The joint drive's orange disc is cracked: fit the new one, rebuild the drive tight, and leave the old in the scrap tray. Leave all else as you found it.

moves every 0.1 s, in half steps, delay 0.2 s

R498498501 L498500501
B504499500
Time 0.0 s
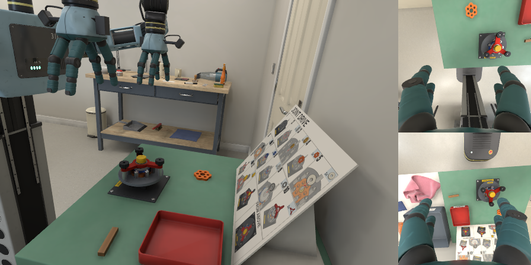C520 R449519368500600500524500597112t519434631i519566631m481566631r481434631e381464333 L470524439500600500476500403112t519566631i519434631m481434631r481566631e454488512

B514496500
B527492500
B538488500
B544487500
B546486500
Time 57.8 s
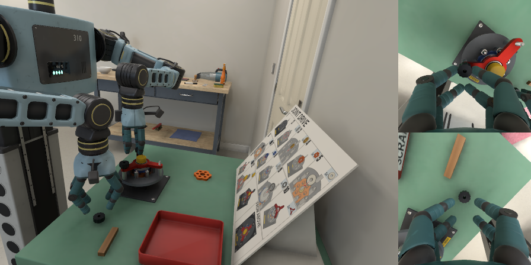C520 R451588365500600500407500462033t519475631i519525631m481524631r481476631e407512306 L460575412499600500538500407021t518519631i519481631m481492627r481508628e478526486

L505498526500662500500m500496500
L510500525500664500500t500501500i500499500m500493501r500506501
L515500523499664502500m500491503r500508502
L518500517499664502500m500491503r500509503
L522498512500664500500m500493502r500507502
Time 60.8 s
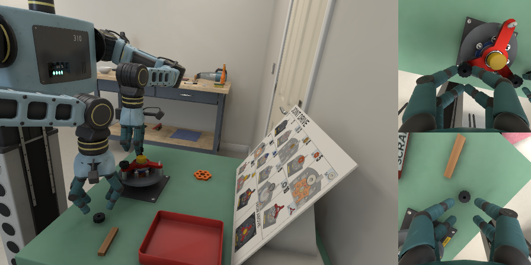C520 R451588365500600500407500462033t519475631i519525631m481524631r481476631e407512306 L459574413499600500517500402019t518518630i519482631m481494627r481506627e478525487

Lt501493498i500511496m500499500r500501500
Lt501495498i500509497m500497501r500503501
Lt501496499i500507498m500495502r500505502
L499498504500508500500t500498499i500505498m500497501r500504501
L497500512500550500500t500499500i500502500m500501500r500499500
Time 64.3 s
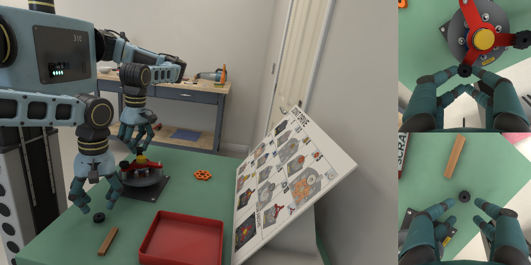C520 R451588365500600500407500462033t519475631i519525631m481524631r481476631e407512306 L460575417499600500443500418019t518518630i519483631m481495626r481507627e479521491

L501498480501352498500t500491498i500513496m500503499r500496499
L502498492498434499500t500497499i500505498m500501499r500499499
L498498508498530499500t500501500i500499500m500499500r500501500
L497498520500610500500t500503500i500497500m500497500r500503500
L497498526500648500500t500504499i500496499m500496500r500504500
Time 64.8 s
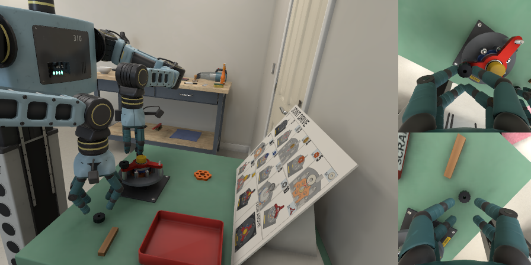C520 R451588365500600500407500462033t519475631i519525631m481524631r481476631e407512306 L460574412500600500539500408020t518518631i519482631m481494627r481507627e478526486

L503500528500660500500
L507500527500662500500t500502500
L512500524500662500500t500500501i500499500m500491502r500508502
L516498519500664500500m500489503r500509503
L521498514500664500500m500489503r500509503
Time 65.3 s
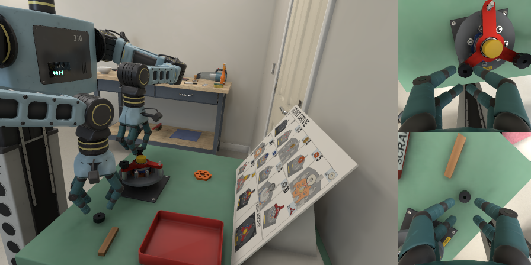C520 R452588365500600500407500462033t519475631i519525631m481524631r481476631e407512306 L460574416500600500454500411029t518523630i519478631m481490627r481511627e479521490

L522498510500664500500r500507502
L526498505500664500500t500501500
L523500500500664500500m500497501
L523500492500664500500m500498501
L520500487500664500500t500495500i500504500m500503501r500496500
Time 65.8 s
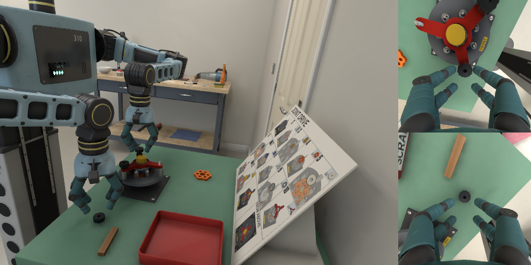C520 R452588365500600500407500462033t519475631i519525631m481524631r481476631e407512306 L464574419500600500400500502029t518522631i519477631m481479630r481521631e480516493

L517498484500664500500
L511498482500654500500i500504500m500504500
L506498485500614500500t500498499m500503499
L502500492500566500500t500492497i500515495m500514495r500487496
Lt500484493i500526488m500524489r500477489
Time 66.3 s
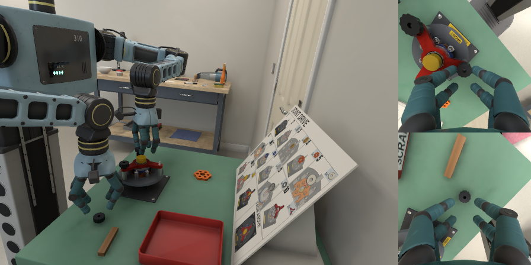C520 R452588365500600500407500462033t519475631i519525631m481524631r481476631e407512306 L468574416500600500457500590023t518519631i519479631m481481631r481519631e481512491

Lt500480491i500531484m500527485r500473485
Lm500519490r500481490
Lt500480492i500531485
L497498505500474500500m500516492r500484492
L494498513500426500500i500531484m500516491r500484491
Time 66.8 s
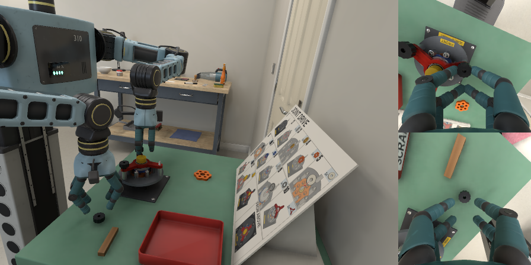C520 R452588365500600500407500462033t519475631i519525631m481524631r481476631e407512306 L469575415500600500485500599019t518517630i519482630m481495625r481505626e481511490

L490498520500380500500t500482493i500530486m500515492r500485492
L486498521500352500500t501484494i500526488m500512494r500488494
L480498520500342500500t501486495i500523490m500509496r500491496
L477498515500338500500t500488496i500521492m500507497r500493497
L475498510500336500500t500489496i500518493m500504498r500496498
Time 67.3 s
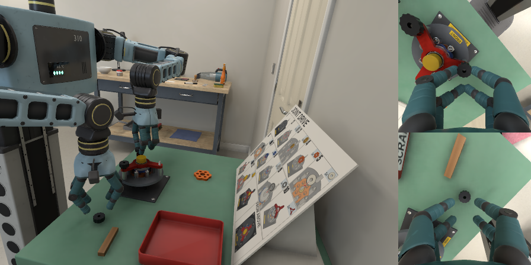C520 R452588365500600500407500462033t519475631i519525631m481524631r481476631e407512306 L467575417500600500439500579019t518517630i519482631m481495626r481506626e481513492

L474498505500336500500t500491497i500515494m500502499r500498499
L473498499500336500500t500492498i500513496m500499500r500499500
L475498493500336500500t500493498i500512496r500501500
L476500489500336500500i500511496m500499500
L479500484500336500500
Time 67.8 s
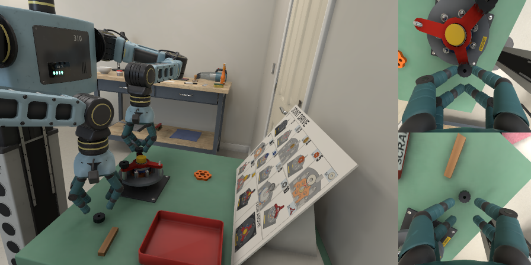C520 R451588365500600500407500462033t519475631i519525631m481524631r481476631e407512306 L463574419500600500402500481020t518518631i519482631m481493627r481507627e480517493

L484500481500336500500
L489498478500336500500t500491497i500513495m500502499r500498499
L496500476500336500500t500489497i500515495m500504499r500496499
L502500478500336500500t500489496i500516494m500505498r500495498
L502500486500388500500t500494498i500508497m500502499r500498499
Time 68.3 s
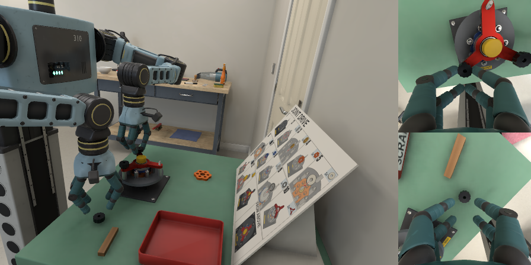C520 R451588365500600500407500462033t519475631i519525631m481524631r481476631e407512306 L459574415499600500473500404020t518518631i519482631m481492627r481508627e479522489

L499500502500484500500t500501500i500500499m500499500r500501500
L496498515500574500500t500503500i500498500m500497500r500503500
L496498524500632500500t500504500i500496500m500495500r500505500
L501500527500654500500t500504500
L505500526500662500500t500502500i500498500
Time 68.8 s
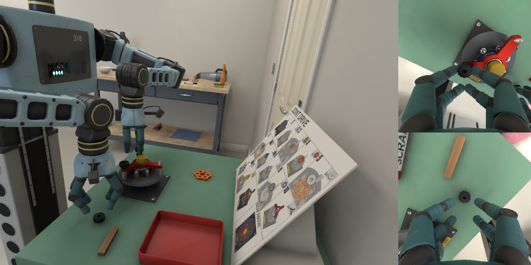C520 R452588365500600500407500462033t519475631i519525631m481524631r481476631e407512306 L459574413499600500526500403023t518520631i519480631m481492627r481508627e478524487

L510500523500664500500m500493502r500507502
L515498521500664500500t501500500i500499500m500491503r500509503
L518498517500664500500m500491503r500509503
L521498514500664500500m500493502r500507502
L523498506500664500500
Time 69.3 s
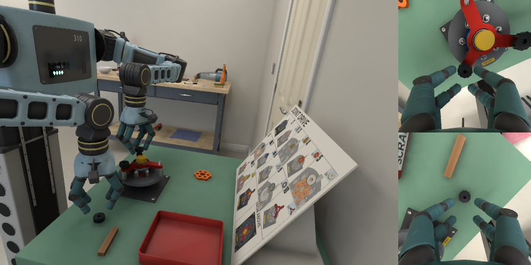C520 R452588365500600500407500462033t519475631i519525631m481524631r481476631e407512306 L461574417500600500427500431029t518523631i519478631m481485628r481515628e479519491

L524500502500664500500m500497501r500503501
L524500496499664502500
L521500491500664500500
L518498486500664500500t500495500i500504500m500504500r500496500
L513498481500662500500
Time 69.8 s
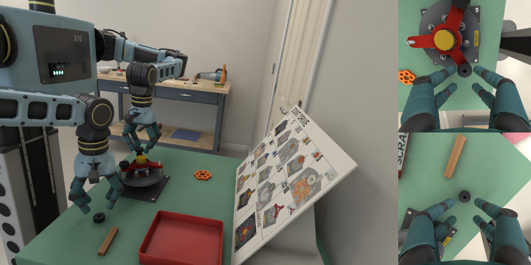C520 R452588365500600500407500462033t519475631i519525631m481524631r481476631e407512306 L465574418500600500406500535030t519523631i519477631m481478631r481522631e480514493

L508498486500610500500i500504500r500495500
L500498500500516500500t500499500r500498500
L492500512500424500500t500493497i500512496m500511496r500489496
L486500521500368500500t500485493i500523490m500522490r500478490
L480500520500344500500t500480491i500530485m500528486r500472486
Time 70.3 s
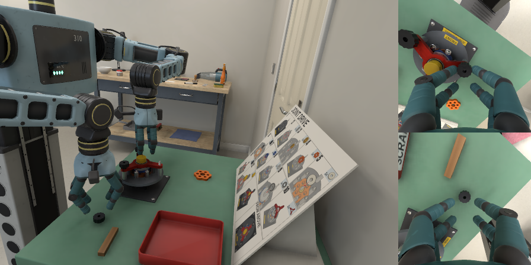C520 R452588365500600500407500462033t519475631i519525631m481524631r481476631e407512306 L468574416500600500467500594023t519519631i519480631m481481631r481518631e481511490

L477498517500338500500t500482492m500520489r500480489
L475498510500336500500t500480492i500531485m500516491r500484491
L474498505500336500500
L473498499500336500500
L475498493500336500500i500529485m500516492
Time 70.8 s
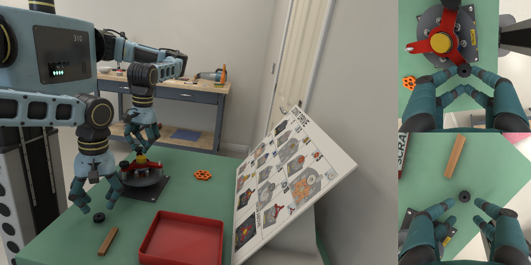C520 R451588365500600500407500462033t519475631i519525631m481524631r481476631e407512306 L465574419500600500403500525019t519517630i519482630m481495626r481505626e480515493

L478498490500336500500t500481492i500528486m500514492r500486492
L481498485500336500500t500482493i500527487m500513493r500487493
L484498481500336500500t500483493i500525488m500512494r500488494
L489498478500336500500t500484494i500524489m500511495r500489495
L496498478501336498500i500523490m500510495r500490495
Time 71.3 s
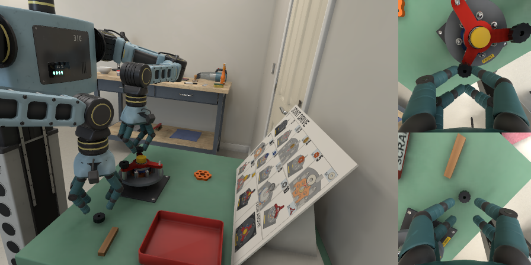C520 R451588365500600500407500462033t519475631i519525631m481524631r481476631e407512306 L460574417499600500444500417019t519517630i519482630m481495626r481506626e479521490

L502500478501336498500t500485494i500522490m500509495
L503500482501362498500t500486495i500521491m500508496r500492496
L503500490500410500500t500487496i500519492m500506497r500493497
L501498496r500494498
Lt500488496i500518493m500505498
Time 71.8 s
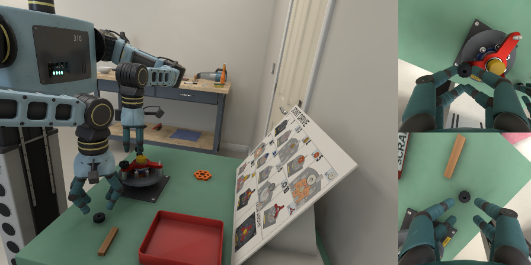C520 R451588365500600500407500462033t519475631i519525631m481524631r481476631e407512306 L460574412500600500537500407019t518518630i519482630m481494626r481506627e478525486

Lt500489496i500516494m500504498r500495498
Lt500490497i500514495m500502499r500497499
L497500503500508500500t500493498i500510497m500501500r500499499
L495500511500548500500t500498500i500504499m500501500r500499500
L493500519500596500500t500501500i500499500m500499500r500501500
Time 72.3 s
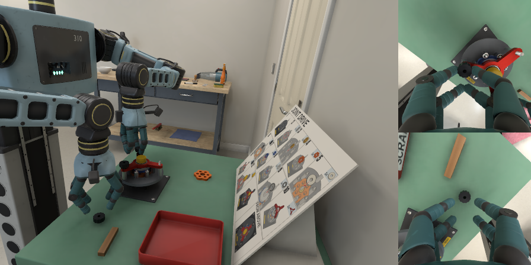C520 R452588365500600500407500462033t519475631i519525631m481524631r481476631e407512306 L460574411499600500554500416020t518518631i519482631m481494627r481506627e478526486

L493500525498636499500t500503500i500497500m500498500r500503500
L499500529498656499500t500504500i500495500m500496500r500504500
L505500528500662500500r500504500
L507498527500664500500i500499500
L513498522500664500500m500492502r500509502
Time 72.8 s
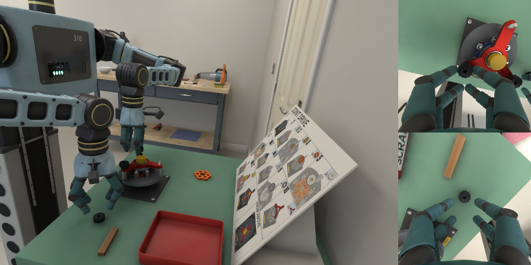C520 R452588365500600500407500462033t519475631i519525631m481524631r481476631e407512306 L459574414500600500497500400026t518521631i519479631m481491627r481509628e479523488

L516498519500664500500i500501500m500490503r500510503
L521500514500662500500i500499500m500490503r500510503
L522500510500662500500i500499500m500493502
L524500504500662500500r500504501
L523498498500664500500m500497501
